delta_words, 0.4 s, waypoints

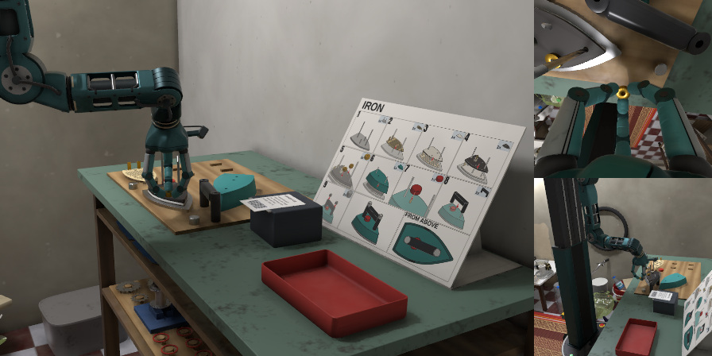R -212 368 1239, 0 100 0, 14 0 -99, 16, tips 0 -16 152, 14 8 152, -14 8 151. Base. Camera 440, 0 26 96, 100 -1 0

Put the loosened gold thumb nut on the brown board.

R down 46 cw 3 close 15t501517491i480485486m518490489 B500500500
